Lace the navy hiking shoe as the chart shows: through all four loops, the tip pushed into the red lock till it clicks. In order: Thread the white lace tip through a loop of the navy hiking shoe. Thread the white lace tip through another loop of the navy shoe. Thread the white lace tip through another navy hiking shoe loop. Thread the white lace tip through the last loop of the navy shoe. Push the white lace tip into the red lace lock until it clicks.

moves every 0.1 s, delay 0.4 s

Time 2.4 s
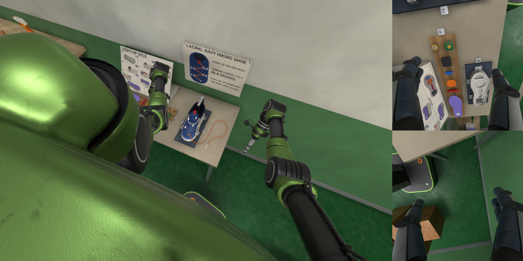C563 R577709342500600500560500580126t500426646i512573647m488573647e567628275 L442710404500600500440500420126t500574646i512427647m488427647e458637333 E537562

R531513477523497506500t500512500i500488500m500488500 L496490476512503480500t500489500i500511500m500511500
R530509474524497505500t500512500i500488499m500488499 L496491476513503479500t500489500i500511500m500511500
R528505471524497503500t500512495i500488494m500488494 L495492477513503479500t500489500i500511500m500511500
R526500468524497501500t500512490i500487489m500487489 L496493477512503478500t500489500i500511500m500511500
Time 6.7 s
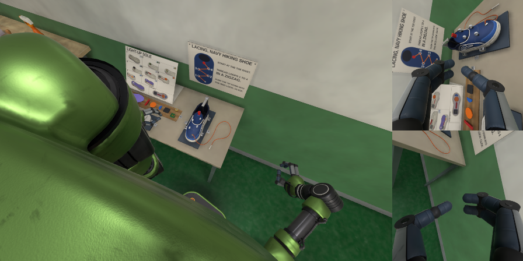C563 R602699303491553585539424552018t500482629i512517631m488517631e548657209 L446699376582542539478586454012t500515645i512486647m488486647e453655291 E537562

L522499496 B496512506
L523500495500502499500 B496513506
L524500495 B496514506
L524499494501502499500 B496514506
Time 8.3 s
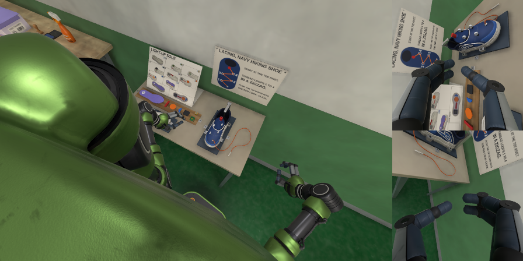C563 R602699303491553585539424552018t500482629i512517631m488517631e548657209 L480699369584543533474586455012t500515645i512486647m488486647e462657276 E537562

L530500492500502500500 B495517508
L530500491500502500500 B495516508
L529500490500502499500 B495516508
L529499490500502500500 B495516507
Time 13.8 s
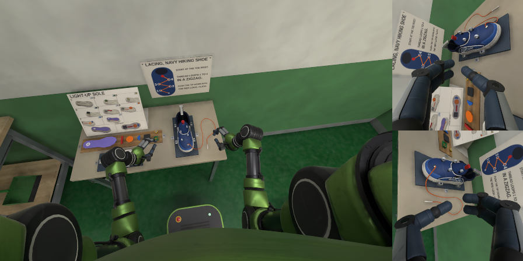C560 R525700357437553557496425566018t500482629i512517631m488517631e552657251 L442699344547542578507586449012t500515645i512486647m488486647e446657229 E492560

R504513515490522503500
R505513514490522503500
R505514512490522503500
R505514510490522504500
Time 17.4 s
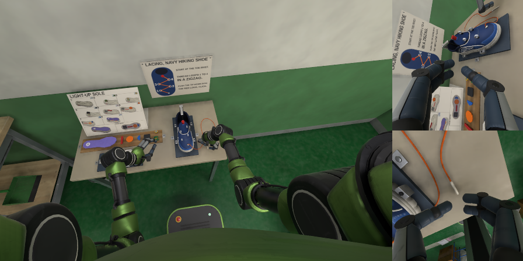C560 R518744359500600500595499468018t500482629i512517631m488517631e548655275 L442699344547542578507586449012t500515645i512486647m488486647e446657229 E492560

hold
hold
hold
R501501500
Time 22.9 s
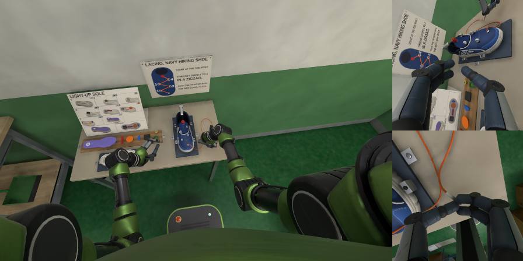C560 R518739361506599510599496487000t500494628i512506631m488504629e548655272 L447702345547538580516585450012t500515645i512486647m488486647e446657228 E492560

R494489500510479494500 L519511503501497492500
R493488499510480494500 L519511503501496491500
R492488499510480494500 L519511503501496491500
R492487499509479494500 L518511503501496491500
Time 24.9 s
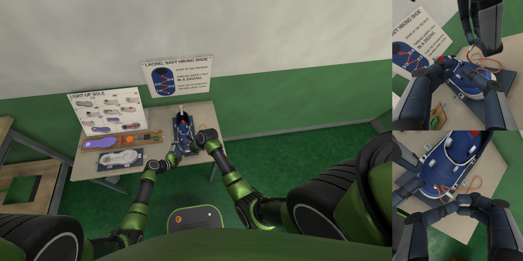C560 R496720358492580559556455570000t500494628i512506631m488504629e548657261 L480719352543512590558572463012t500515645i512486647m488486647e443657234 E492560

hold
hold
hold
L499499500
hold
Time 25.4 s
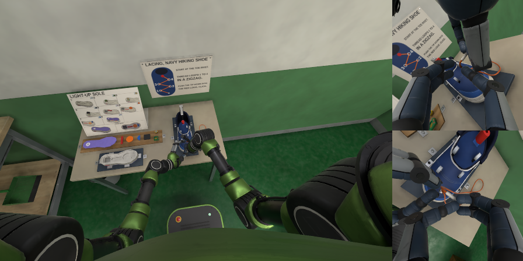C560 R493720358491580559556455570000t500494629i512506631m488504629e548657261 L481719353543512590558572463012t500515645i512486647m488486647e443657234 E492560

L499500500
Ri500495496
hold
L500499499
hold
L501499499
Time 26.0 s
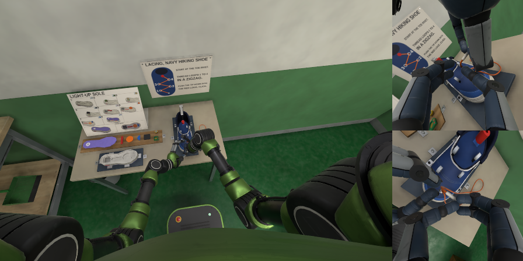C560 R494720358491580559556455570000t500494629i512506631m488504629e548657261 L480719353543512590558572463012t500515645i512486647m488486647e443657234 E492560

L503500500500499500500
L506500501500498500500
L510500502500497501500
L512500503500496502500
L512500504
L510501505500498501500
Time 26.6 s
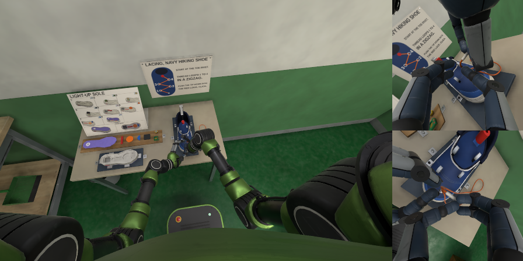C560 R494720358491580559556455570000t500494629i512506631m488504629e548657261 L481719353542512590558572463012t500515645i512486647m488486647e443657234 E492560

L507501504
L504500503
hold
hold
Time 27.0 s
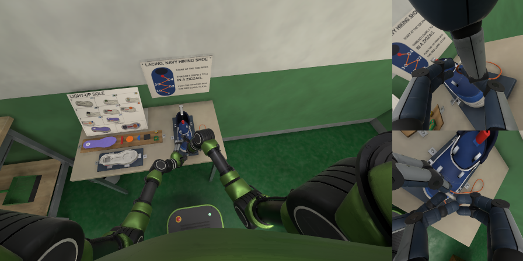C560 R493720358491580559556455570000t500494629i512506631m488504629e548657261 L485720355538513591559573465012t500515645i512486647m488486647e442657235 E492560

hold
Lt500497501i500505500m500505500
Lt500496501
Lt500495500i500506500m500506500
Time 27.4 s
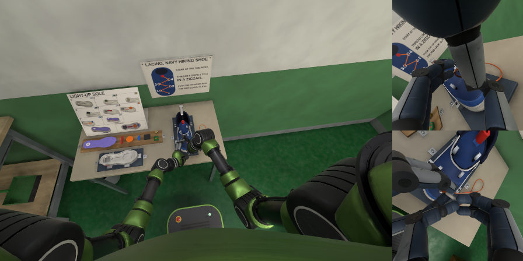C560 R494720358491580559556455570000t500494629i512506631m488504629e548657261 L486720356538513592559573465012t500515645i512486647m488486647e443657236 E492560

Lt500494500i500506500m500506500
Lt500494500i500506500m500506500
Lt500494500i500506500m500506500
Lt500500499i500501499m500506499
Lt500493497i500507497m500505498
Lt500487494i500512495m500507496
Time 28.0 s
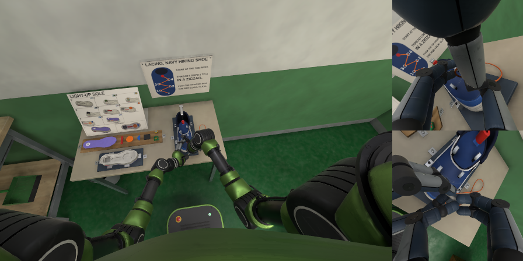C560 R494720358491580559556455570000t500494629i512506631m488504629e548657261 L486720356538513592559573465000t500510646i512492647m488493647e443657236 E492560

Lt500483492i500514494m500509495
Lt500485493
Li500514494
hold
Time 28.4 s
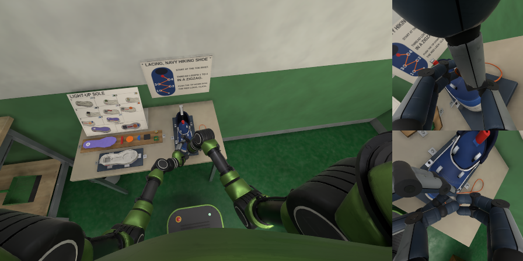C560 R493720358491580559556455570000t500494629i512506631m488504629e548657261 L486720356538513592559573465000t500508646i512493648m488498646e443657236 E492560

hold
Ri500496497
Ri500499499
Rt500499500i500501500m500501500
Rt500498500i500502500m500502500
Rt500496500i500504500m500504500
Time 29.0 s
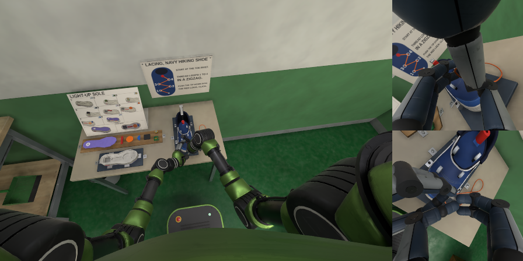C560 R493720358491580559556455570000t500494629i512506631m488504629e548657261 L486720356538513592559573465000t500506645i512493648m488499646e443657236 E492560

Rt500495500i500505500m500505500
Rt500493501i500506500m500507501
Rm500506501
hold
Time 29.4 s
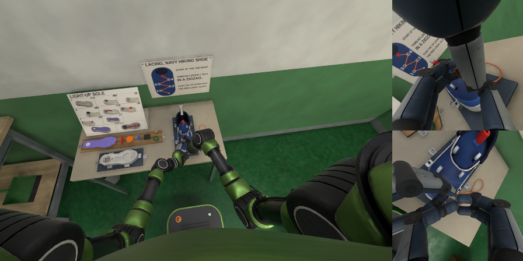C560 R494720358491580559556455570000t500491629i512509631m488507629e548657261 L486720356538513592559573465000t500506645i512493648m488499646e443657236 E492560

Rt500498500
hold
R503498499m500501500 L499500499
R505497498t500499500 L497500499
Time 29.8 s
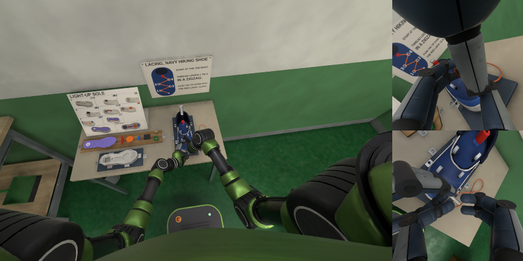C560 R494720358491580559556455570012t500485629i512514631m488514630e548657261 L486720356538513592559573465000t500506645i512493648m488499646e443657236 E492560

R509496498 L494500499498500500500
R510495498499499501500 L491500499496500499500
R508495499497498503500 L488500499491500497500
R503495500495497504500 L486501500486501495500
R499496501493496505500 L485501502482501494500
R496496503493495506500 L485502502480501494500
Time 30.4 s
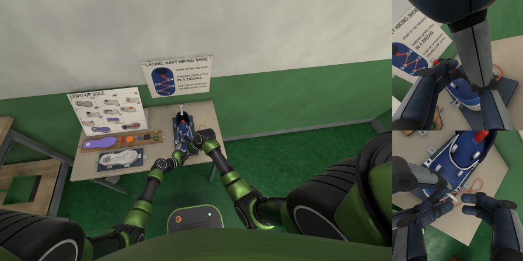C560 R495719358491580559555455570013t500484629i512514631m488514630e549657260 L484720356538514591559573465000t500506645i512493648m488499646e443657236 E492560

R495497503492495507500 L485502503479501493500
R495497503492495507500 L484503502478501493500
R495496502492495507500 L484503502478501493500
R495497502492495506500 L484502502478501493500
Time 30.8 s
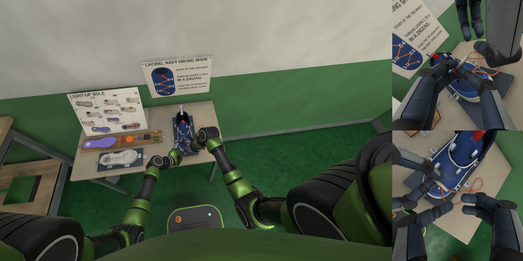C560 R496718358484584552554463575013t500484629i512514631m488514630e548657263 L479721356540528587563561451000t500506645i512493648m488499646e443657238 E492560

R495496502492495506500 L484502503478502493500
R495497502492494507500 L485503503478502493500
R495497503492494507500 L485503504479501493500
R495498502492495507500 L486504504481501494500
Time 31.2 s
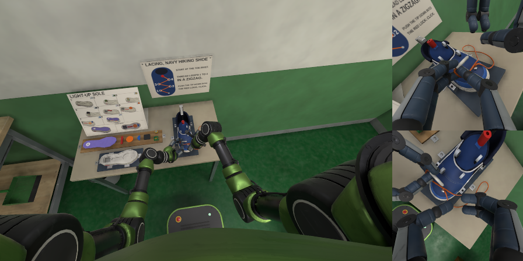C560 R494717359474586543552475581013t500484629i512514631m488514630e547656268 L474723357545546577566541437000t500506645i512493648m488499646e442657245 E492560

R495499503493495507500 L487506506485501495500
R495501502493495507500 L489508507490501497500
R495502502493495506500 L492510508494500498500
R495503502493495506500 L494510509
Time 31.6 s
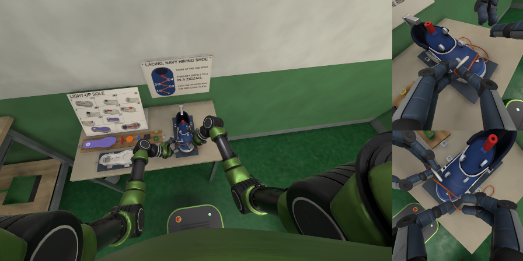C560 R492716359465588533548487587013t500484629i512514631m488514630e546655274 L469724358550559563568518429000t500506645i512493648m488499646e440656255 E492560

R497503501494496505500 L496509507499500500500
R497502501496497504500 L497506505
L498503502
hold
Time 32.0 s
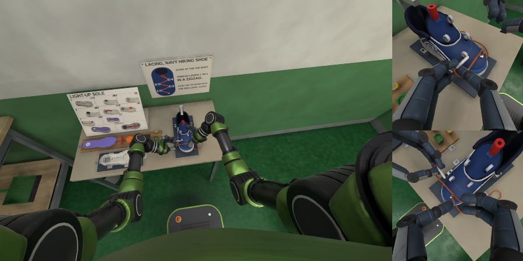C560 R490717360457587524544496590013t500484629i512514631m488514630e545653281 L466727360553563557568509427000t500506645i512493648m488499646e438653264 E492560

L500500499
hold
hold
hold
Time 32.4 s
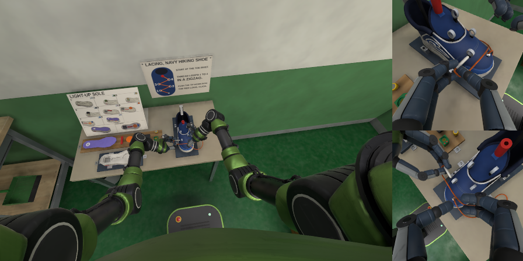C560 R489718360453586519541502591013t500484629i512514631m488514630e544652284 L465729362553563557568509427000t500506645i512493648m488499646e437652267 E492560

hold
hold
R500499499
hold
hold
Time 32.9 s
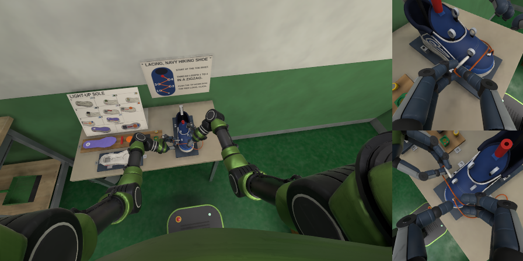C560 R489718361453586519541502591013t500484629i512514631m488514630e544652284 L465730362553563557568509427000t500506645i512493648m488499646e437652268 E492560

Rt500498503i500503502m500502503
Rt500485512i500515511m500515512
Rt500464518i500536517m500536518
Rt500451513i500548513m500548513
Rt500458504i500543504m500543504
hold
Rt500489498i500512498m500512498
hold
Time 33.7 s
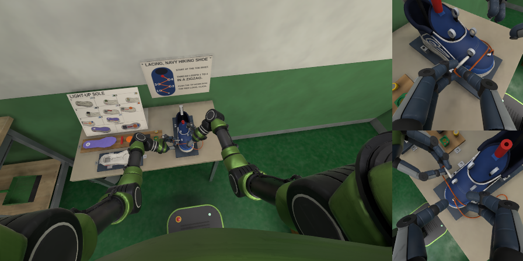C560 R489718361453586519541502591061t500460646i512538646m488539647e544652284 L465730362553563557568509427000t500506645i512493648m488499646e437652268 E492560

Rt500498499m500502499
R500500499500500499500t500508500i500491500m500492500
R499500499500501498500t500512500i500488500m500488500 L501499499500499500500
R498500499500502497500t500511499i500489499m500489499 L502499499500497499500
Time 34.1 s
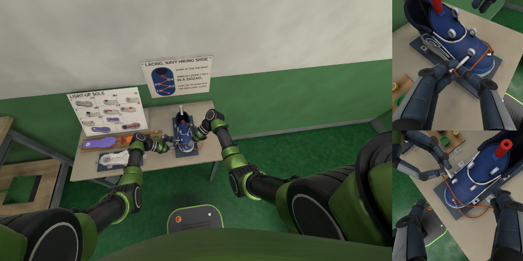C560 R489718361453586519541502591126t500425646i512574647m488574647e544652284 L465730362553563557568509427000t500506645i512493648m488499646e437652268 E492560

R497500499501502495500t500510499i500490499m500490499 L504500498500496499500
R497501499501503493500t500511500i500489500m500490500 L505500498500494498500
R496501500501503491500t500512500i500488500m500488500 L506500498500494498500
R495501500501504491500t500512500i500488500m500488500 L506499499500494498500
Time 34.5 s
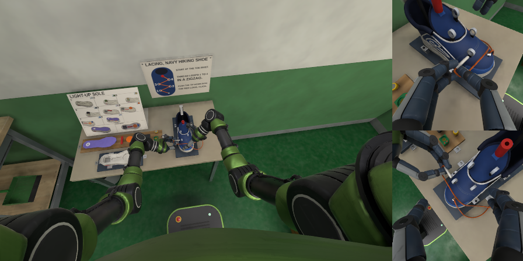C560 R489718361455587519542502591109t500436646i512562647m488562647e544652284 L465730362552563557568509428000t500506645i512493648m488499646e437652267 E492560

R495501500502504491500t500511500i500488500m500489500 L506500499500496498500
R496502500502504491500t500512500i500488500m500488500 L507499499500498497500
R496502499501504491500t500512500i500488500m500488500 L507499499
R496502500501504491500t500512500i500488500m500488500 L508499500501500497500
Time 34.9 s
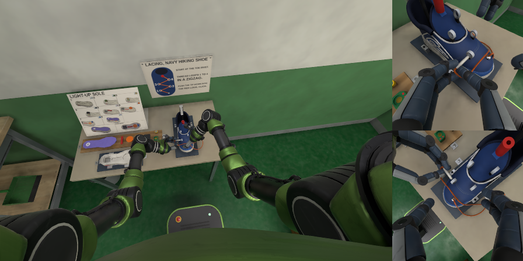C560 R487719361465591522546496589078t500452646i512547646m488547647e542652284 L467730362549562561574507433000t500506645i512493648m488499646e438653264 E492560

R495501499501504491500t500512500i500488500m500488500 L508499500501501497500
R495501499502504491500t500512500i500488500m500488500 L508499500501501497500
R495501499502504492500t500512500i500488500m500488500 L507499500500501497500
R496501500501503493500t500513500i500488500m500487500 L507499500500501498500
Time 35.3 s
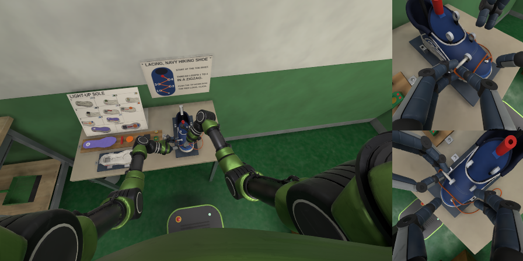C560 R486720361475594525549490587054t500464646i512534647m488535647e540651283 L469730362550561561575505434000t500506645i512493648m488499646e439653264 E492560

R497501499501502494500t500503499i500498499m500498499 L505499499
Rt500507498i500495499m500494499 L504499499500501499500
Rt500501500i500499500m500499500
Rt500506499i500495499m500495499 Lt500489495i500513495m500507497
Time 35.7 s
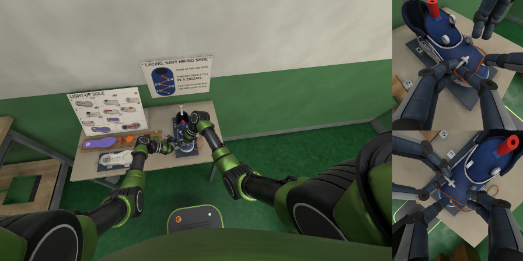C560 R485720361485595527552484584025t500479646i512520647m488521647e538651283 L471730362553559561574503433000t500506645i512493648m488499646e439653266 E492560

Rt500509497i500493498m500493498 Lt500487494i500514494m500508496
Rt500500501i500500501m500499500
Rt500502500i500498500m500497500
Rt500496502i500501501m500501501
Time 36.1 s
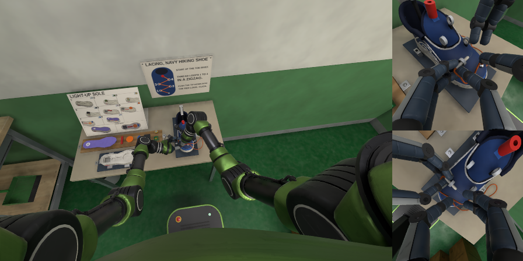C560 R485721361489595528552482584016t500484645i512517646m488517646e538651283 L472730362554559561574502432000t500505645i512493648m488499646e439653266 E492560

hold
R500500500m500501501
R499502500
R498505501
R496508502
R495510503
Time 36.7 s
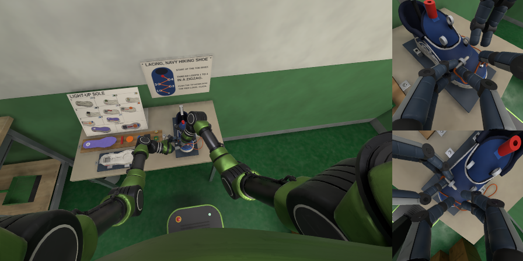C560 R485721361489595528552482584012t500485645i512514646m488514646e538651284 L472730362554559561574502432000t500505645i512493648m488499646e439653266 E492560

R495510503
R496510503
R497508502
R498506501
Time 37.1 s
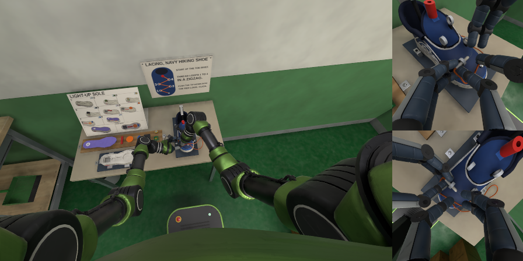C560 R483723362489595528552482584013t500485645i512514646m488515647e536650285 L472730362554559561574502432000t500505645i512493648m488498646e439653266 E492560

R499504500
R499502500
hold
hold
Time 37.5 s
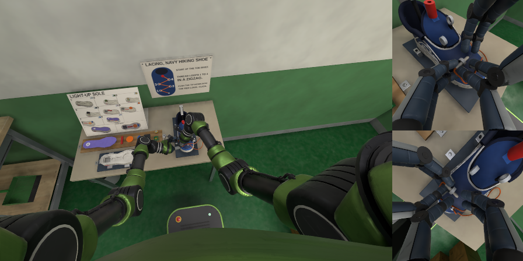C560 R482726363489595528552482584013t500485645i512514646m488515647e535649287 L472730362554559560574502432000t500505645i512493648m488499646e439653266 E492560

Rt500498501
hold
hold
Rt500504501i500496501m500495500
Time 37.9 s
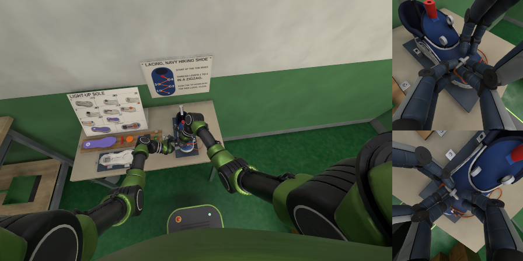C560 R481727364488595527551482584012t500486645i512514646m488515647e535649288 L472730362554558561573502432000t500505645i512493648m488498646e439653266 E492560

Rt500504500
Rt500505500i500495500m500495500
Rt500506500i500494500m500495500
Rt500506500i500494500m500495500
R501500500i500495500m500495500
Rt500507496i500495497m500496498
Rt500514492i500490494m500492495
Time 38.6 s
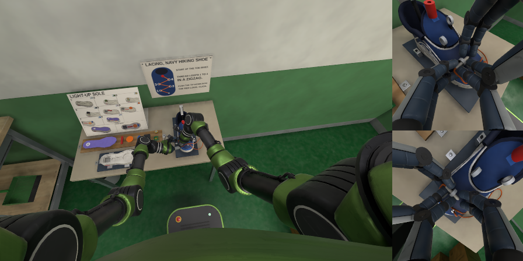C560 R481727364489595528552482584003t500489646i512510647m488510647e535649288 L472730362554559560574502432000t500505645i512493648m488498646e439653266 E492560

Rt500519489i500486492m500489493
Rt500511494i500489495m500495497
Rt500508496i500491496m500498499
Rt500506497i500492497m500499500
